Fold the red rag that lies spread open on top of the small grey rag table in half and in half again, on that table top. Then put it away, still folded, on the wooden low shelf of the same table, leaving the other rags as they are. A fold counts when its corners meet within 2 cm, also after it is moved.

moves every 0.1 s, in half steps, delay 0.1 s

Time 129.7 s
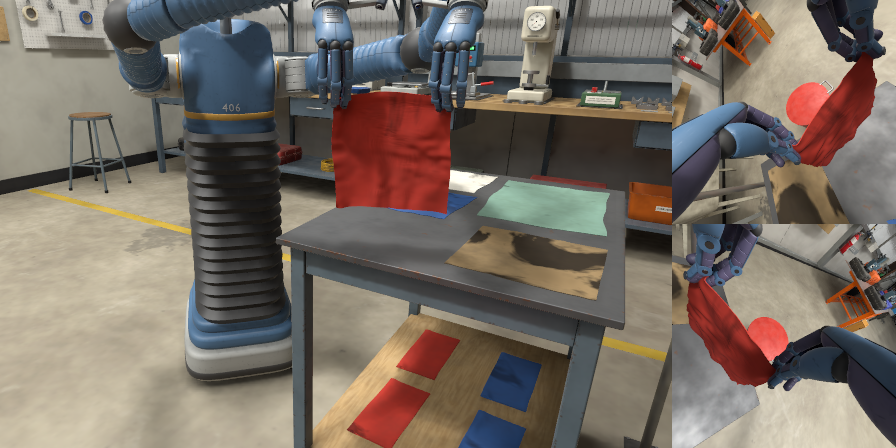C520 R498518464500599514505514401000t514535643i524546644m506546643r489542637e383485529 L544518456506599513539486591000t515466644i524453643m506454643r489458638e553494588

hold
R494508502494500499500 L495508504494500502500
R491522502490500500500 L495522504490500503500
R489540506484500500500 L497540505485500507500
R490550513479500499500 L496550511481500508500e543550534
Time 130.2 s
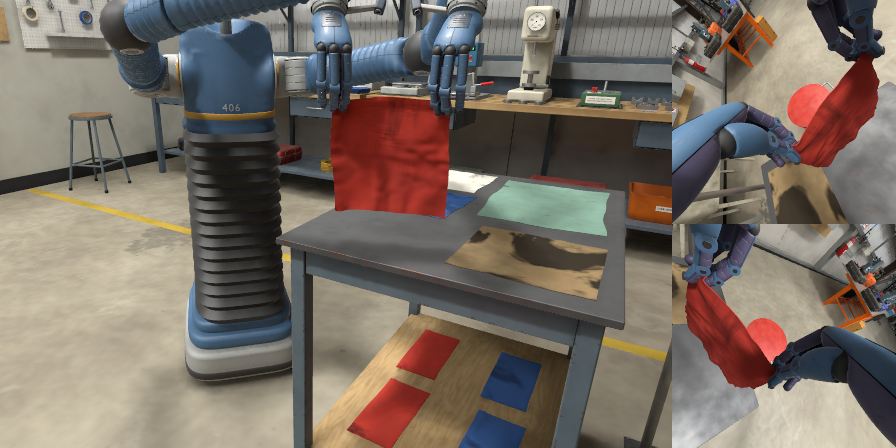C520 R497521464499599510505510401000t514535643i524546644m506546643r489542637e381486528 L543521456504599509539490592000t515466644i524453643m506454643r489458638e556497590

R492550528480500498500e473530486 L499550527481500508500e553550549
R499540542483500498500e484526487 L503538544485500507500e553548555
R503534552486500499500 L507532553487500506500e552544561
R506532557489500499500 L509532555488500504500e548538562
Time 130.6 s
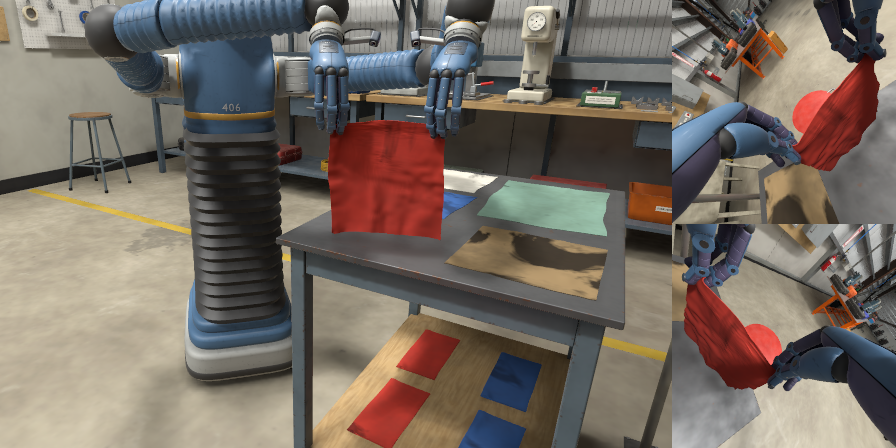C520 R496531468500600496505496400000t514535643i524546644m506546643r489542637e374490525 L543531460499600497539503592000t515465644i524453643m506454643r489458638e567506601

R504532556493500501500 L507534556491500505500e541538557
R506532555494500499500 L507534556494500505500e537536558
R507534553494500499500 L509534555495500504500e533530556
R506538555494500499500 L509536555497500503500e529530551
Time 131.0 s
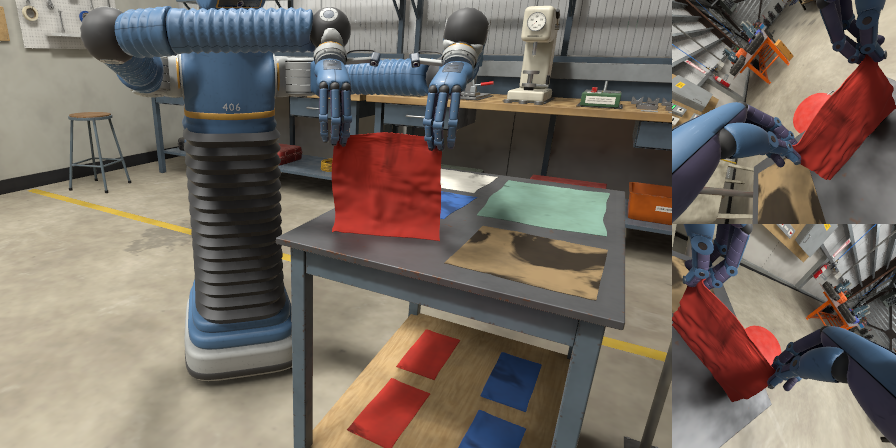C520 R498538480501599489505489401000t514535643i524546644m506546643r489542637e372491525 L545538471496599490539511592000t515465644i524453643m506454643r489458638e577512616

R506536552 L507536553497502503500e525530547
R505538550 L508538551e522524546
R505538547 L506538549500500500500
R505540547 L505540547
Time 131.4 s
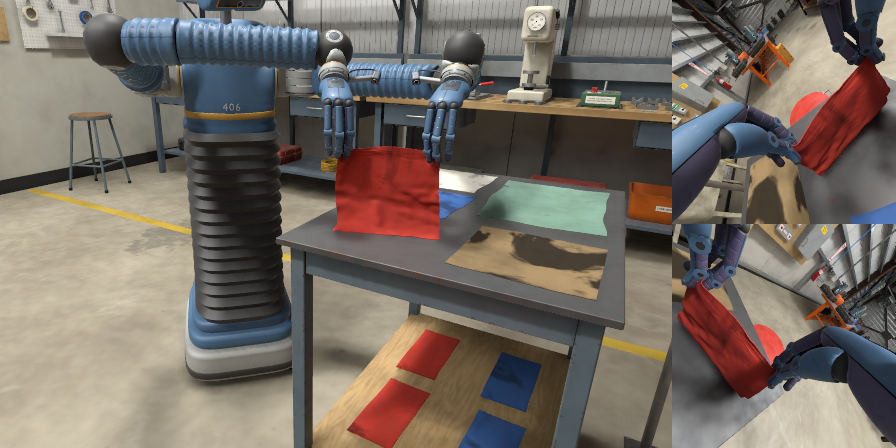C520 R500547490501599486505486401000t514535643i524546644m506546643r489542637e373494524 L547547482495599487539514591000t515465644i524453643m506454643r489458638e584517628

R504540543 L505540545
R505538537504500502500 L505536537504500499500
R501530517514500501500 L501530517512500496500
R496522495523500499500 L496522495521500491500
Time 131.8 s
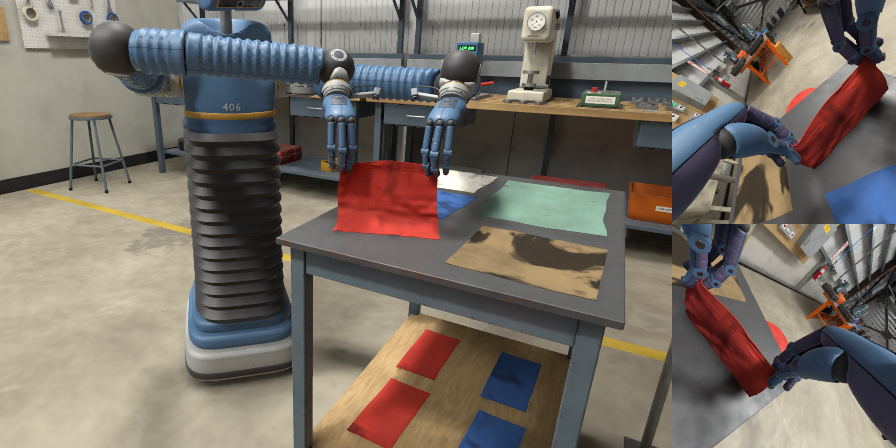C520 R502557499501599487505487401000t514535643i524546644m506546643r489542637e375498524 L549556491495599488539513591000t515465644i524453643m506454643r489458638e587520637

R491518474528500500500 L490518472527500488500
R490516459533500502500 L487514459531500488500
R491514451534500501500 L488516453530500486500e449482397
R491514451531500500500 L488512450527500486500e444480396
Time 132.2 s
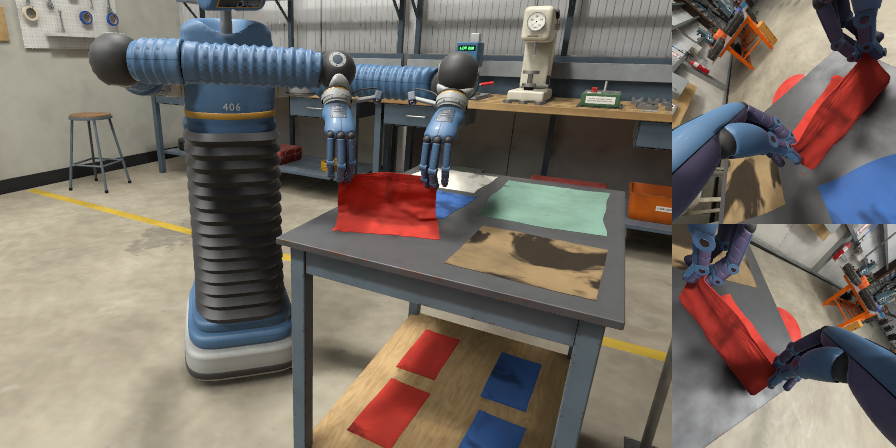C520 R501562495499599510505510401000t514535643i524546644m506546643r489542637e375506523 L548562486503599510539490592000t515465644i524453643m506454643r489458638e579517619

R491510461524500501500 L491510461522500489500
R493506475516498500500 L493504475515500493500
R497500490 L497498490506500495500
R496496498500500500500
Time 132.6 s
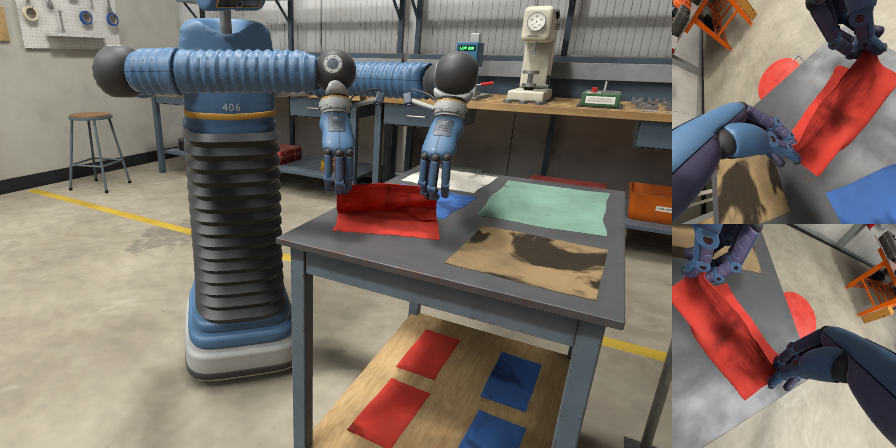C520 R500565488499597526506526404000t514535643i524546644m506546643r489542637e376510523 L547565480509597524538474589000t515465644i524453643m506454643r489458638e572515608

L498496501
hold
R497496500
L498496501
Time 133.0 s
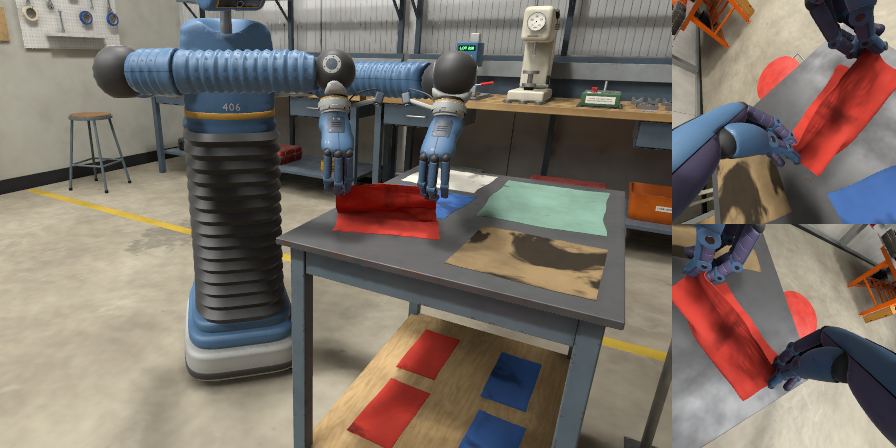C520 R500565488499597526505526403000t514535643i524546644m506546643r489542637e376510523 L547565479510597524538474589000t515465644i524453643m506454643r489458638e572515607

hold
hold
hold
hold
R496502493506500501500 L498502494504500499500
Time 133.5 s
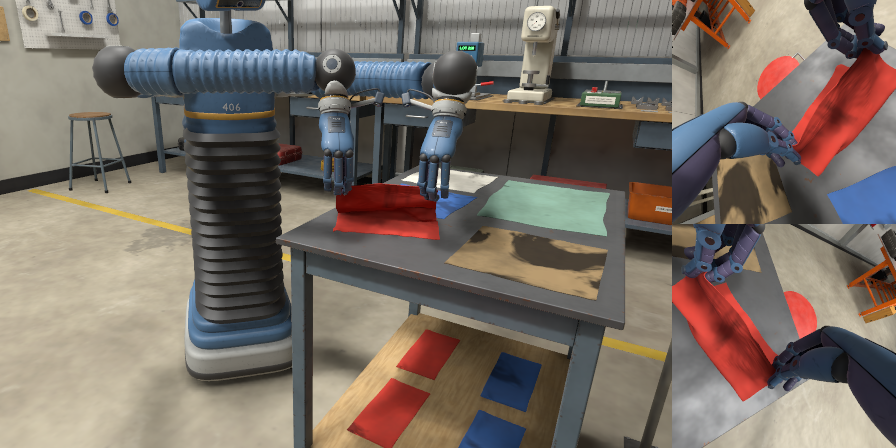C520 R500565488499597526505526403000t514535643i524546644m506546643r489542637e376509523 L547565479510597524538474589000t515465644i524453643m506454643r489458638e572515607

R497512484508500501500 L497512484507500496500
R497524471514500501500 L496524470513500494500
R498532463518500500500 L497532461516500492500
R497534461518500500500 L497534461516502492500
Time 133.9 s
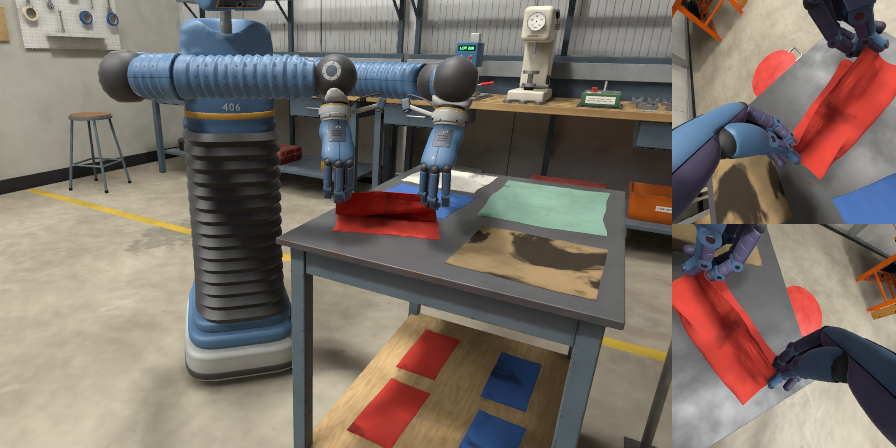C520 R500570482498594535505535407000t514535643i524546644m506547643r489542637e380514524 L547570474513594532536465586000t515465644i524453643m506454643r489458638e565515598

R496534467516500500500 L496532467515502493500
R497530474513500500500 L497526474511500494500
R496526480508500501500 L496524480508500494500
R497518487504500499500 L497516487505500496500
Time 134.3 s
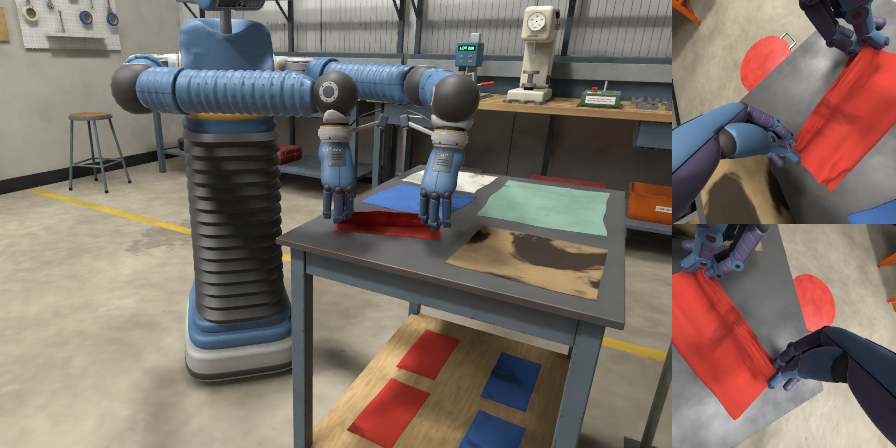C520 R500577477497589545505545411000t514535643i524546644m506547643r489542637e385519526 L547577468517590541535456583000t515465644i524453643m506454643r489458638e555517588

R494512492 L496510493
R495504497500500500500 L496502498
hold
hold
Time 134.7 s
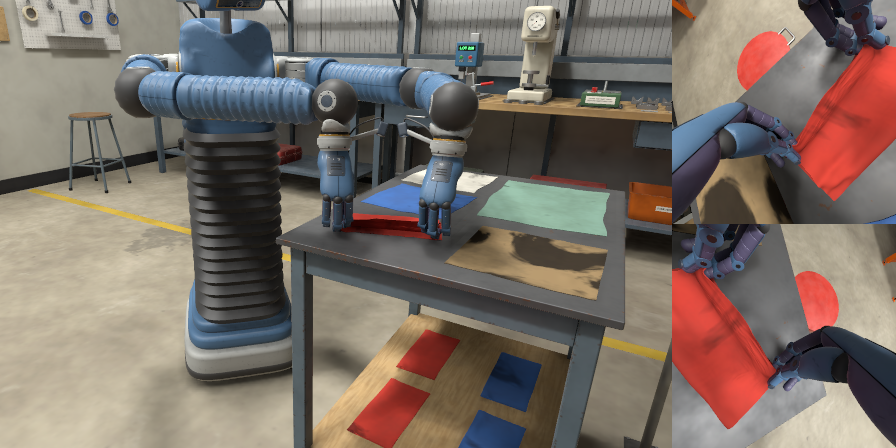C520 R500579475497589545505545411000t514535643i524546644m506547643r489542637e386520526 L546579467518589542535455582000t515465644i524453643m506454643r489458638e553518586

hold
R497494503 L498494501502500499500
Rt501505500i499497497m500500499r500504500 L498492501t500494500i499503498m499501499r500496500
R496492501t501498500i499504498m500505499r500510500 Lt500502501i499496499m500495499r500490500
Rt501500500i499501498m500501499r500506500 L498494501t500499500i499500499m500498499r500493500
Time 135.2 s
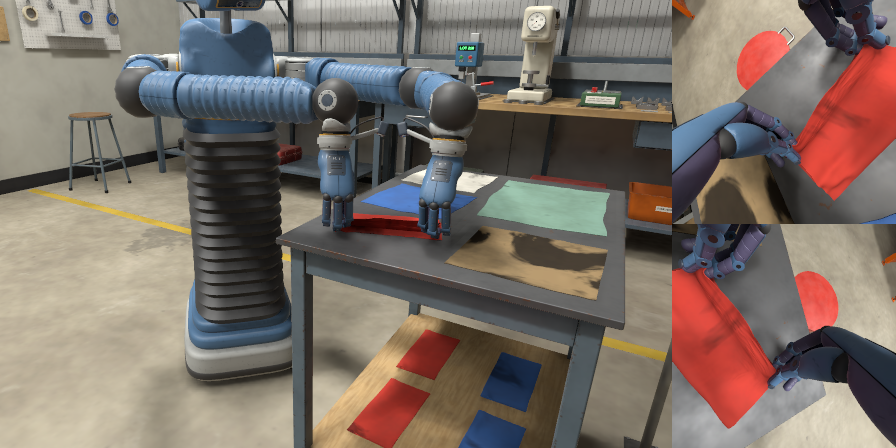C520 R500579475497589545505545411000t514535643i524547644m506547643r489543637e386520526 L546578467518589542535454582000t515465644i524452643m506454643r489458638e553518585

R497492497499500498500t500496500i499503499m500503499r500506500 L495492497498500501500t500504500i499497499m500496499r500493500e485500484
R500488490497500500500m500501500r500502500 L492488491496500501500r500497500
R499476486492500499500t500493500i500506500m500505500r500505500 L493474488491500502500t500506500i500494500m500494500r500494500
R498462488486500499500t500497500i500502500m500501500r500502500 L491462489487500506500t500502500i500499500m500498500r500499500
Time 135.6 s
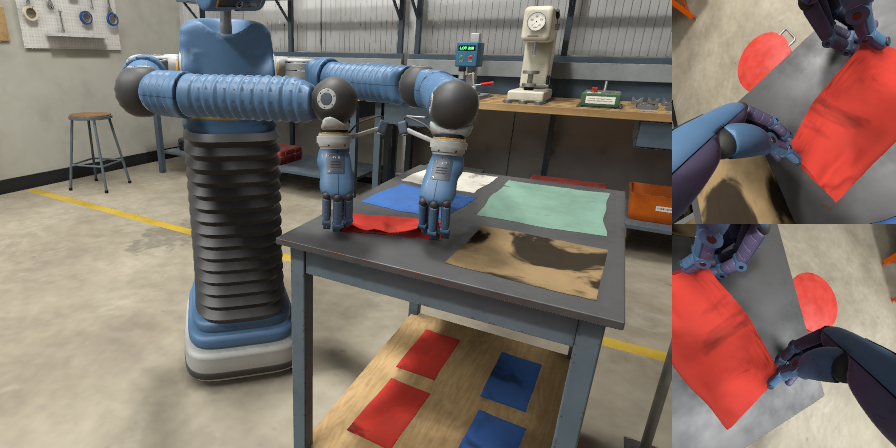C520 R500577473497590544505544410003t515533644i523551642m506551642r489551637e386518526 L546577465517590540535456583005t515468644i523448642m506448642r489448638e553517585

R492448496477500498500t500495500i500504500m500504500r500504500 L492452496481504508500t500504500i500497500m500496500r500496500
R484440505475498497500t500498500i500501500m500502500r500502500 L491452505478510511500t500502500i500499500m500499500r500499500
R469438512479492499500t500494500i500504500m500505500r500505500 L487462513482520510500t500506500i500495500m500495500r500495500
R456442515486490499500t500497500i500501500m500501500r500501500 L481476518488528507500t500502500i500499500m500499500r500499500
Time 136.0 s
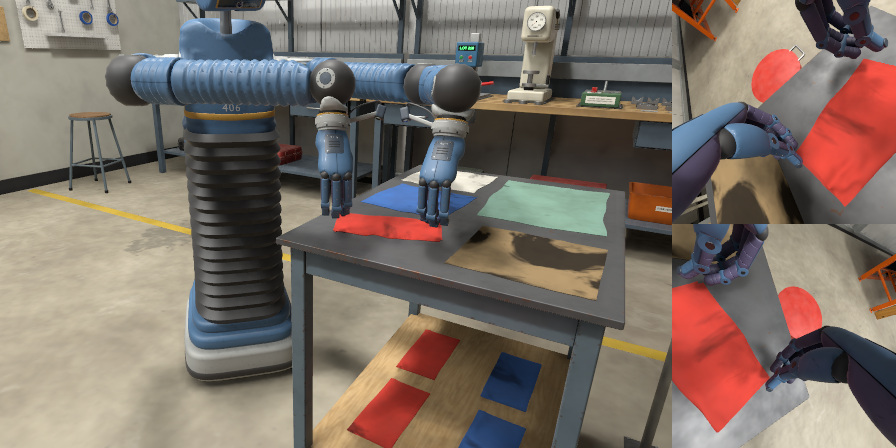C520 R498567472498596529506529405010t515530644i523555642m506555642r489556637e378510524 L544569464513595527542470586011t515471644i523445642m506445642r489444638e559516591

R449446516490488498500t500495500i500504500m500504500r500504500 L477488519492534506500t500505500i500496500m500496500r500496500e509512511
R444448517493486498500t500498500i500501500m500501500r500501500 L477492519494538505500t500502500i500499500m500499500r500499500
R443446518494486499500t500494500i500504500m500505500r500505500 L478494521495538504500t500506500i500495500m500496500r500495500
R443446518494486499500t500492500i500507500m500507500r500507500 L478496521497538505500t500508500i500493500m500493500r500493500
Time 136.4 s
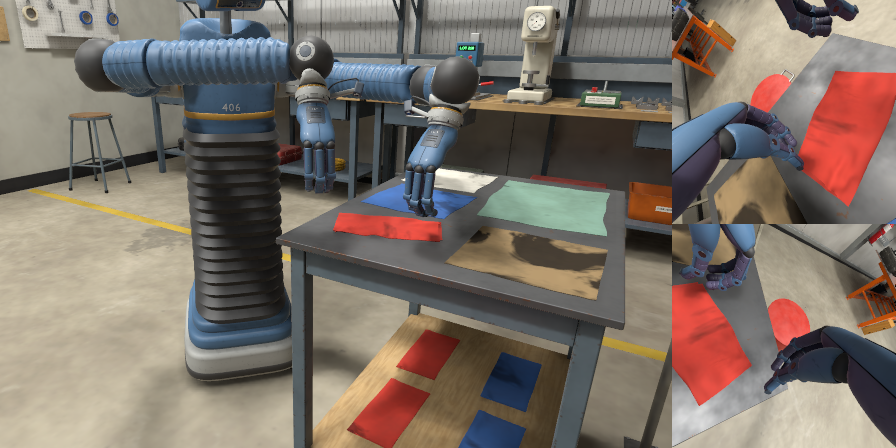C520 R488558474497598522514522404017t515526644i523558642m506558642r489559637e366506521 L540567467515597518561476576018t515475644i523442642m506441642r489441638e562517594

R444446520494486499500t500489500i500510500m500510500r500510500 L476494522497538505500t500511500i500490500m500490500r500490500
R443448518496486498500t500491500i500509501m500508501r500508500 L478494521497538505500t500509500i500492500m500492500r500492500
R440448518496488498500t500494500e443494497 L478492521497538505500
R440448518494488499500i500502500m500502500 L477494519497540505500e491510489
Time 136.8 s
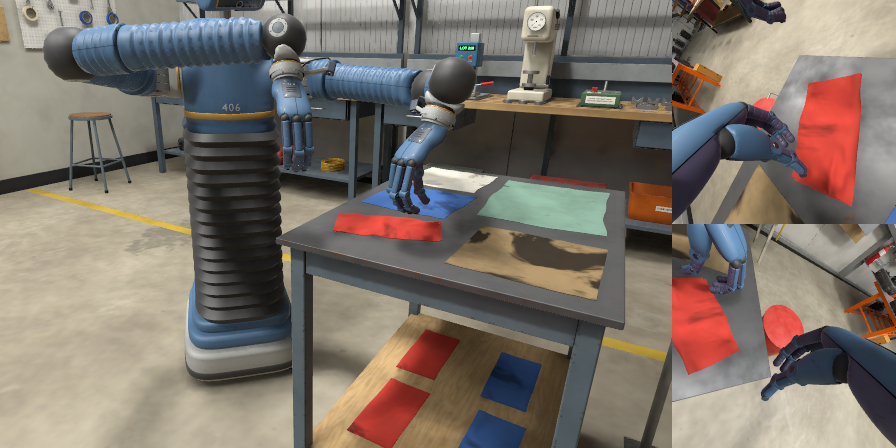C520 R477547478496598517524517405037t515515644i523568642m506568642r489569637e351500520 L536567470516598511580481556038t515485644i523432642m506432642r489431638e563521596

R443448518494486499500 L477496519499540506500
R443446518496486498500 L477494519499538506500
R443448518496486498500 L478496521499538506500
R443448518495486497500 L478494521499538506500
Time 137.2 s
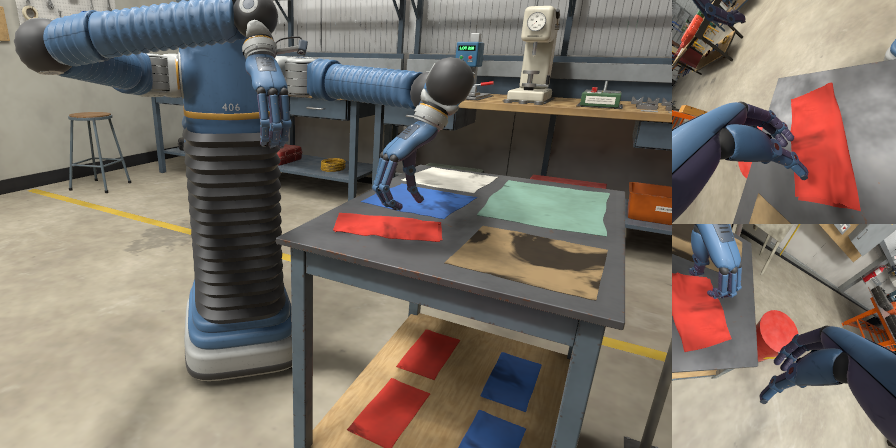C520 R465537481496599512534513407042t515513644i523570642m506570642r489570637e337497521 L532567474514599505594485531042t515487644i523430642m506430642r489429638e563522596

R443448518495486497500 L480492519499538506500
R440450518495486497500 L480494519499538506500e484506480
R443448516495488497500 L480494519499536506500e485504481
R449452516496488498500 L480494516501534504500e481506480
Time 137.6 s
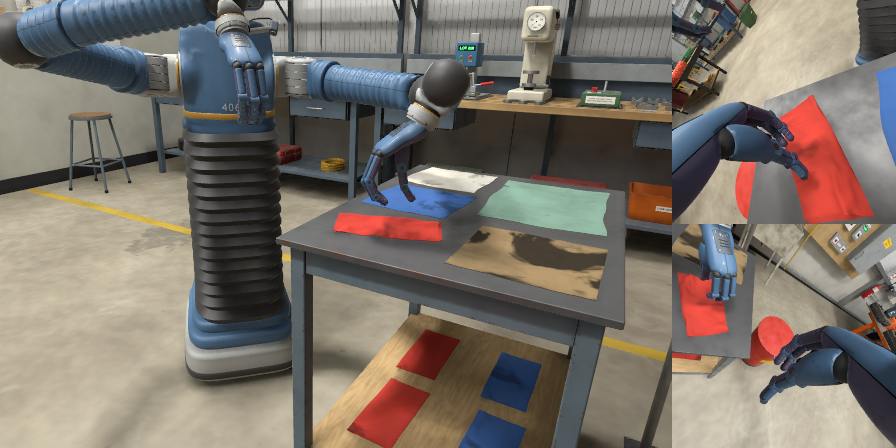C520 R451525485497600507545507411042t515513644i523570642m506570642r489570637e320493524 L527566478510600500600490500042t515487644i523430642m506430642r489429638e562524594

R460464514497490500500 L485496513501526504500e482508481
R474476509 L489496509503516503500
R485488504500498500500 L497496505501508502500
hold
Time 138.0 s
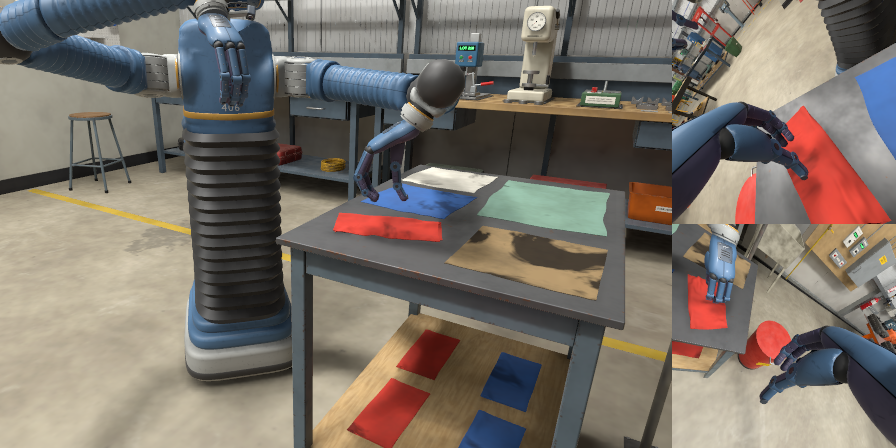C520 R444519487497600504550505413042t515513644i523570642m506570642r489570637e314492526 L524566480507600499598493483042t515487644i523430642m506430642r489429638e560525593

hold
hold
L497510500
L497526500
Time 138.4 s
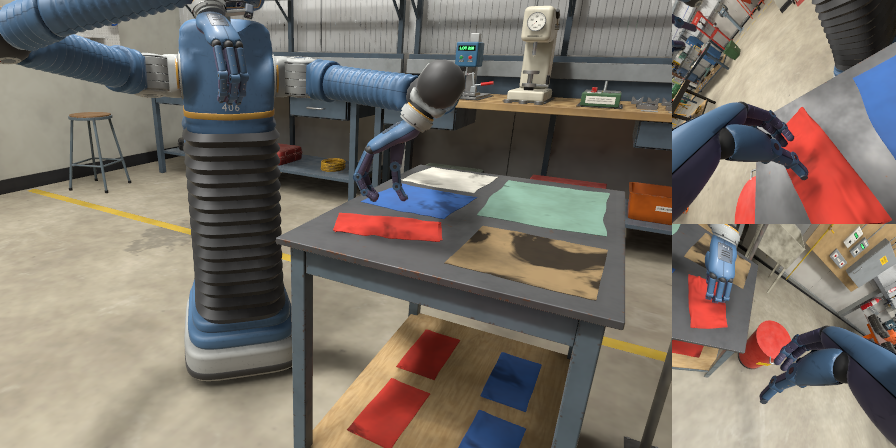C520 R444519487497600505550505413042t515513644i523570642m506570642r489570637e314492526 L524567480507600499598493482042t515487644i523430642m506430642r489429638e560525592

R498496501 L499542498
L499548498500502500500
L497548500
L497538500e490516490
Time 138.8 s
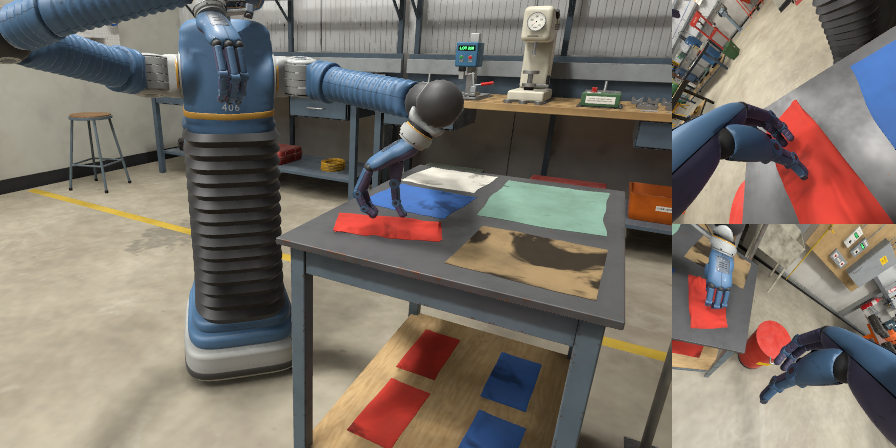C520 R444519487497600505550505413042t515513644i523570642m506570642r489570637e314492526 L524576479507600499598493482042t515487644i523430642m506430642r489429638e559529592

L498524501
L500516503
R497496503
hold
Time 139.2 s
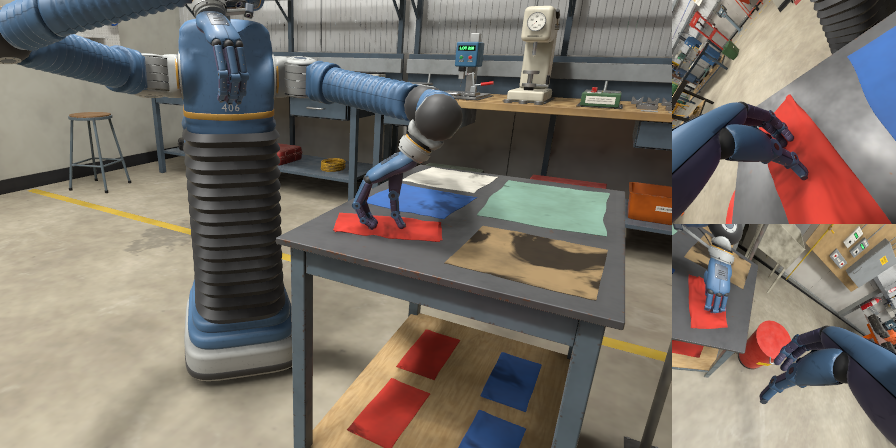C520 R444519487497600505550505413042t515513644i523570642m506570642r489570637e314492526 L524581479506600499598494482041t515487644i523431641m506431641r489429638e559531592

L498506501t500497500i500502501m500503501r500504500
Lt500495500i500503501m500504501r500505500
Li500503501m500504501r500505500
Lt500495500i500503500m500504500r500505500
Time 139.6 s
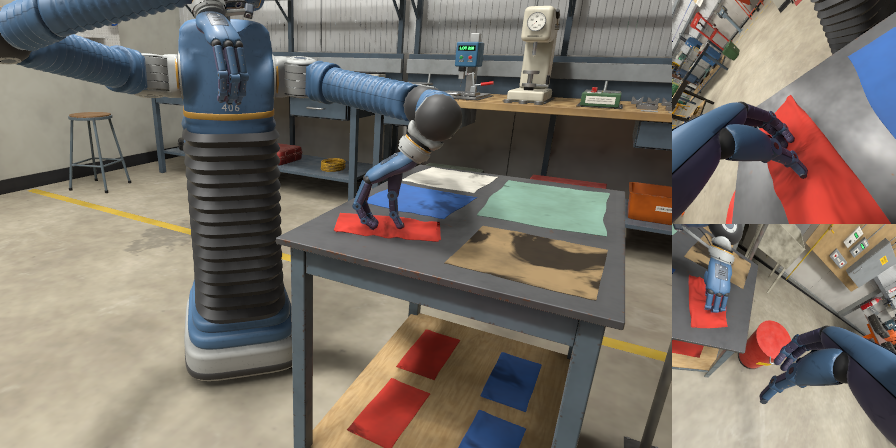C520 R444519487497600505550505413042t515513644i523570642m506570642r489570637e314492526 L524581479506600499598494482035t515484644i523434642m506435642r489433638e559531592

Lt500495500i501503501m500505500r500505500
Lt500495500i501503501r500505500
Lt500495500i500503501m500504501r500505500
Lt500495500i500503501m500504501r500505500
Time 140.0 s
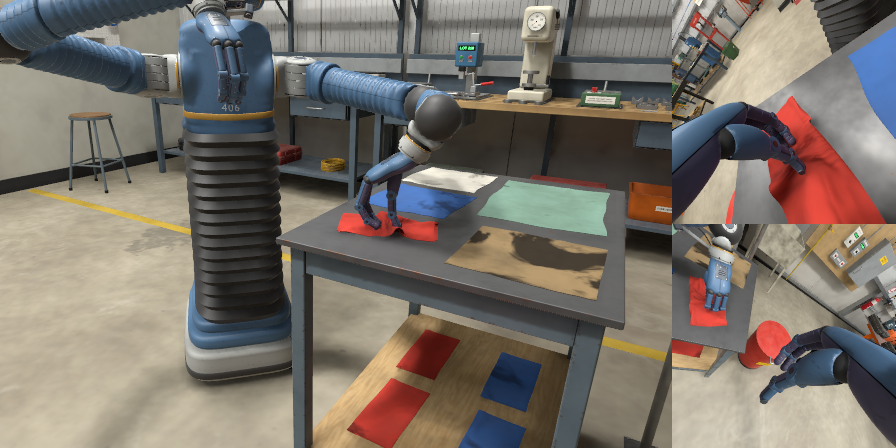C520 R444519487497600505550505413042t515513644i523570642m506570642r489570637e314492526 L524581479506600499598494482024t515479644i523440642m506440642r489440638e559531592

Lt500495500i500504501m500505500r500505500
Lt500495500i500504501m500505500r500505500
Lt500495500i500504500m500505500r500505500
Lt500495500i500504500m500505500r500505500
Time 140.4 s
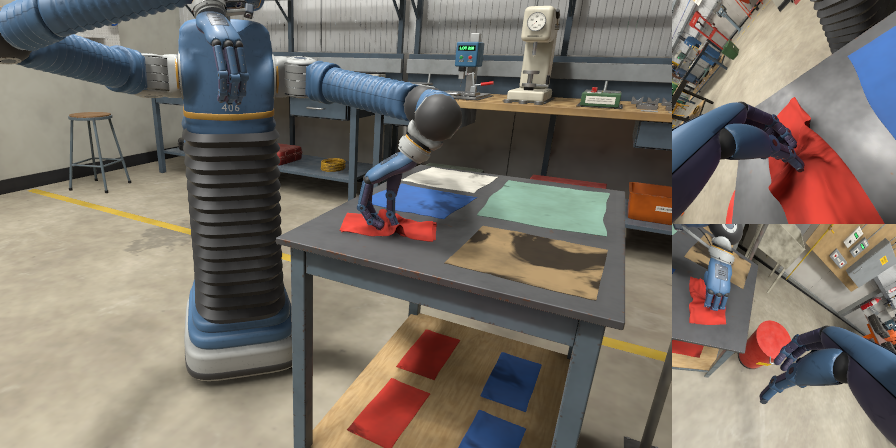C520 R444519487497600505550505413042t515513644i523570642m506570642r489570637e314492526 L524581479507600499598493482015t514476644i523446642m506446642r489446638e559531592

Lt500495500i500504500m500505500r500505500
Li500504501m500505500r500505500
Lt501495500i500504501m500505500r500506500
Lt501500500i500504500m500505500r500506500
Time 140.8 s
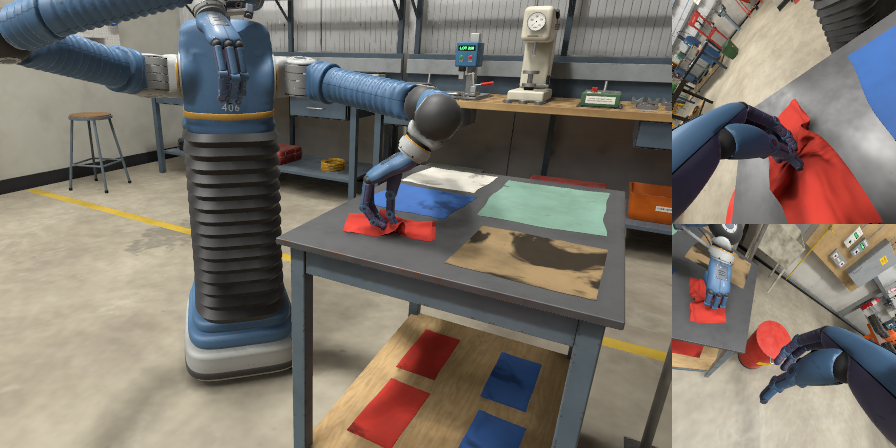C520 R444519487497600505550505413042t515513644i523570642m506570642r489570637e314492526 L524581479507600499598493482008t514474644i523451642m506452642r489452638e559531592

Li500505500m500506500r500505500
Li500505500m500505499
Li500505500
Lt500492500i499502498
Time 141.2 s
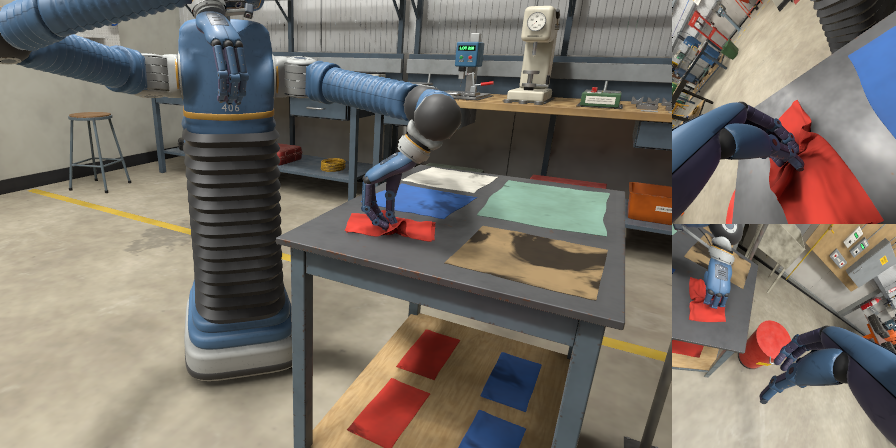C520 R444519487497600505550505413042t515513644i523570642m506570642r489570637e314492526 L524581479507600499598493482003t515476644i523457643m506457643r489458638e559531592

Lt501485500i498504497m500504498
Lt501480499i498506496m499505497
L500500503500500500500
L500492503
L500478503
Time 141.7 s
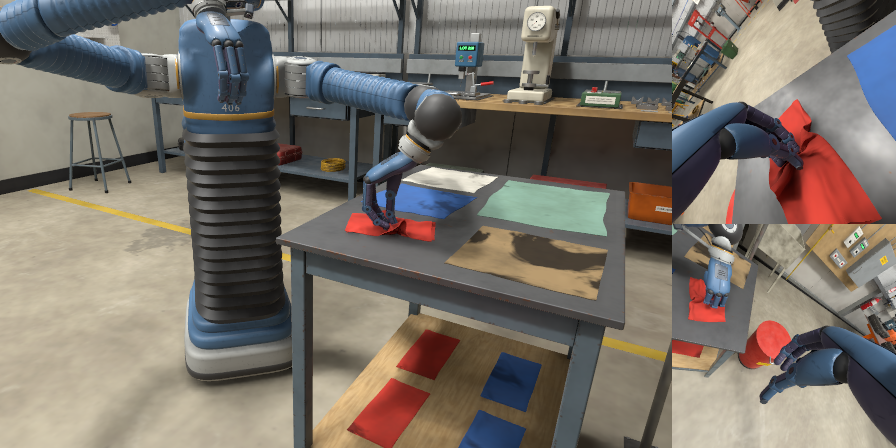C520 R444519487497600505550505413042t515513644i523570642m506570642r489570637e314492526 L525581479507600499598493482002t515473644i523456642m506456643r489458638e559531592

L500464503500500497500t501482499i498508496m500506497
L498458501
L498464501
L498478501
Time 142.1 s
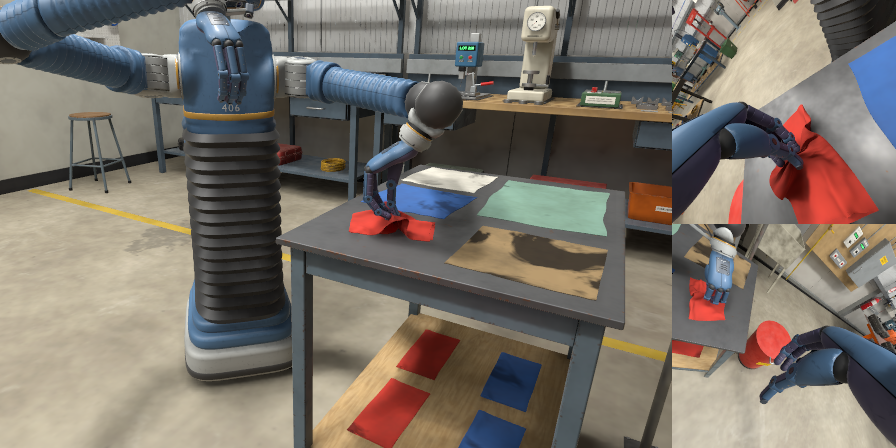C520 R444519487497600505550505413042t515513644i523570642m506570642r489570637e314492526 L525574479508600499598492482002t515473644i523456642m506456643r489458638e559528592

L498490501
hold
hold
hold
L501486502499500496500
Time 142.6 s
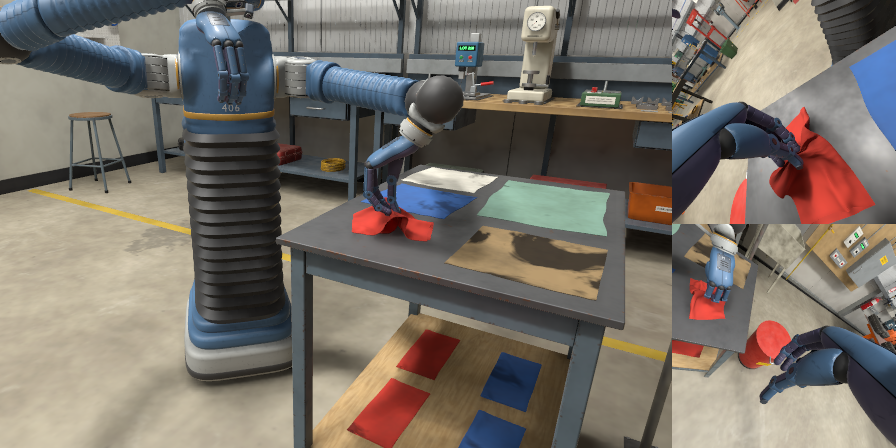C520 R444519487497600505550505413042t515513644i523570642m506570642r489570637e314492526 L525573479508600499598492482002t515473644i523456642m506456643r489458638e559528592

L508474501498500494500
L516454497497500490500e492470491
L523440497499500486500e489460486
L526430497496500483500e489456483
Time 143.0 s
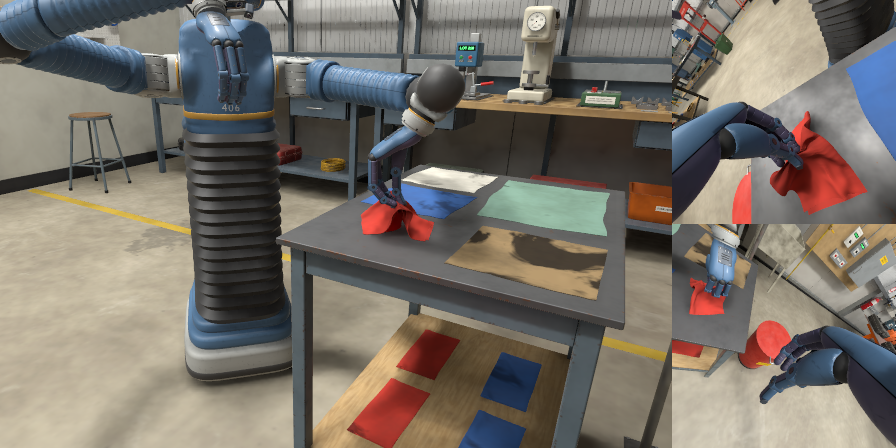C520 R444519487497600505550505413042t515513644i523570642m506570642r489570637e314492526 L528567478514599497597486482002t515473644i523456642m506456643r489458638e560525592

L529436497496500483500e490460488
L536446494496500480500
L541460493496500480500
L535478495497500484500
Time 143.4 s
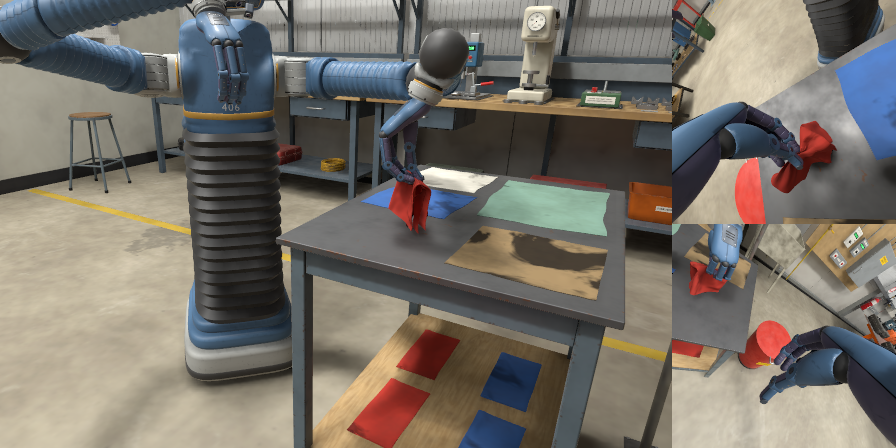C520 R444519487497600505550505413042t515513644i523570642m506570642r489570637e314492526 L536555477527596495594472482001t515473644i523456642m506456643r489458638e559515591

L526488497498500488500
L513494500499500493500
hold
hold
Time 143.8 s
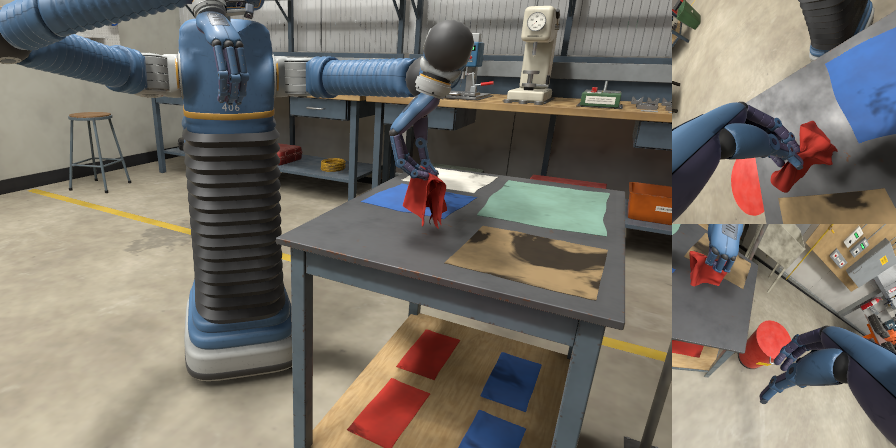C520 R444519487497600505550505413042t515513644i523570642m506570642r489570637e314492526 L542553476534594494592466482001t515473644i523456642m506456643r489458638e559512591

hold
hold
hold
hold
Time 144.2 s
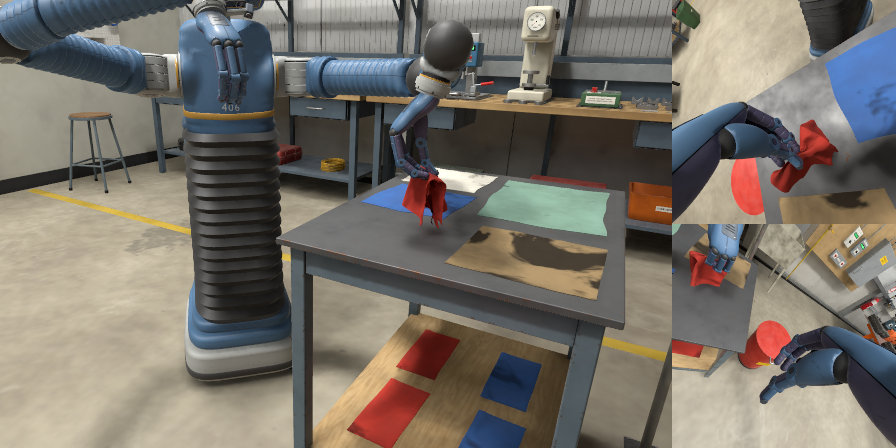C520 R444519487497600505550505413042t515513644i523570642m506570642r489570637e314492526 L542553476534594494592466482001t515473644i523456642m506456643r489458638e559512591

hold
hold
hold
hold
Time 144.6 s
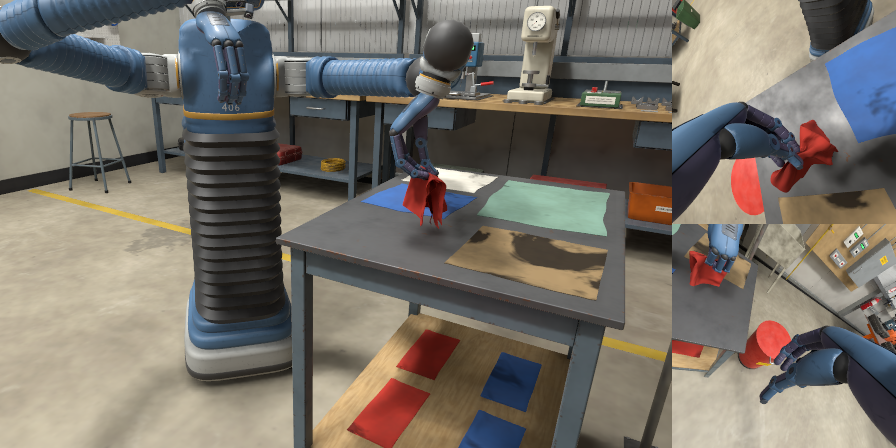C520 R444519487497600505550505413042t515513644i523570642m506570642r489570637e314492526 L542553476534594494592466482001t515473644i523456642m506456643r489458638e559512591

hold
hold
hold
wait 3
L490504503498500494500
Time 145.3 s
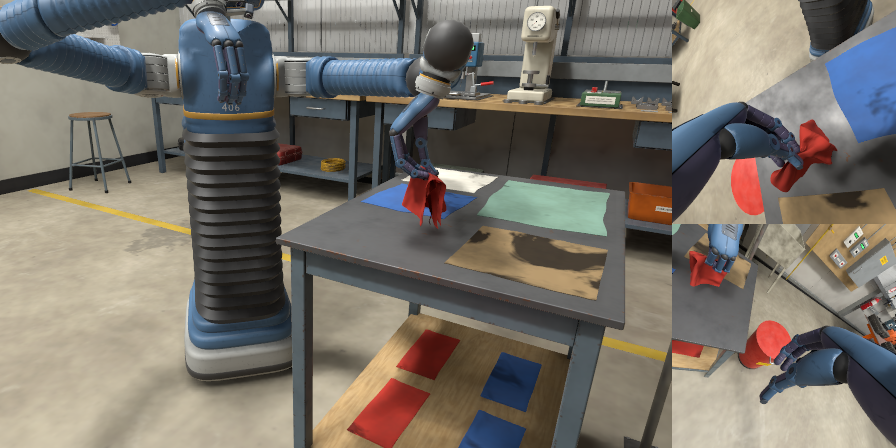C520 R444519487497600505550505413042t515513644i523570642m506570642r489570637e314492526 L542553476534594494592466482001t515473644i523456642m506456643r489458638e559512591

L481512505497500490500
L465522508497500484500
L455524508496500480500
L445522511496500480500e491502489
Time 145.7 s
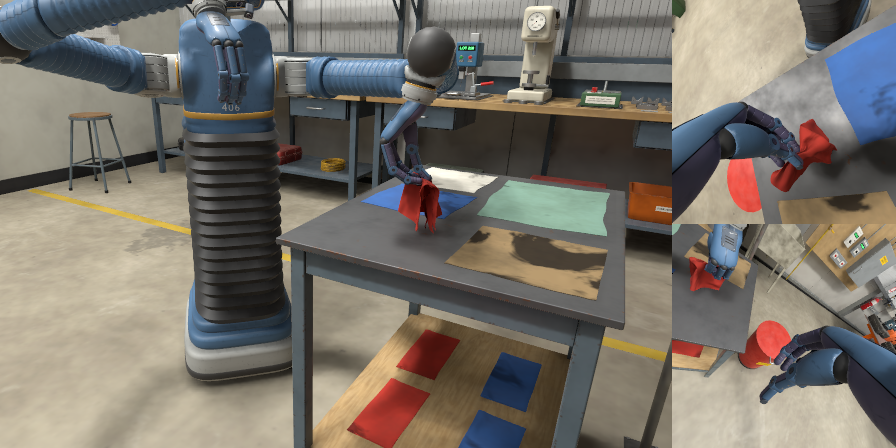C520 R444519487497600505550505413042t515513644i523570642m506570642r489570637e314492526 L537557477542590492589457483001t515473644i523456642m506456643r489458638e559513592

L443516513497500484500e491500492
L440508512498500491500e488502489
L442504511499500496500
L454502510499500496500
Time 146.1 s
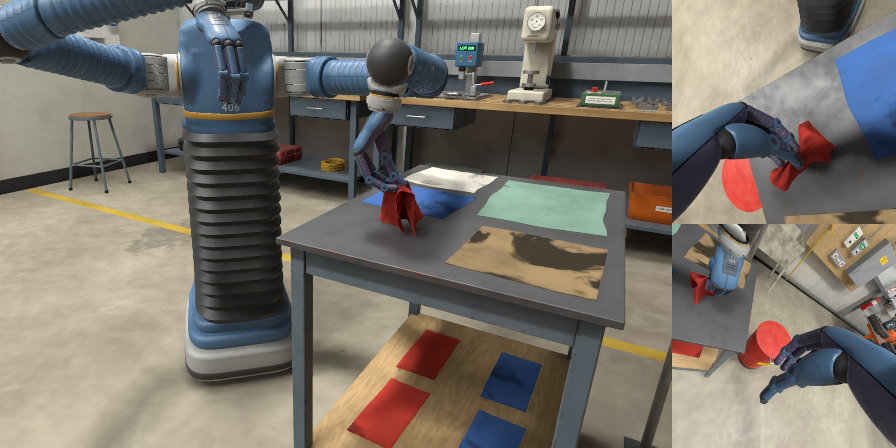C520 R444519487497600505550505413042t515513644i523570642m506570642r489570637e314492526 L525561479551585491584448484001t515473644i523456642m506456643r489458638e559512591

L469500507
L485496504
L494496502
hold
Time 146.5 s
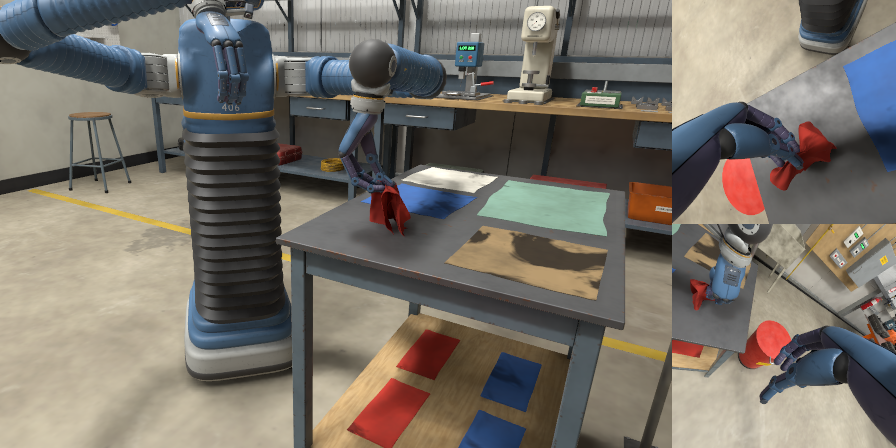C520 R444519487497600505550505413042t515513644i523570642m506570642r489570637e314492526 L521561480552585490583447485001t515473644i523456642m506456643r489458638e558513590

hold
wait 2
L490498498499500496500
L481500492499500493500
L467502488498500488500
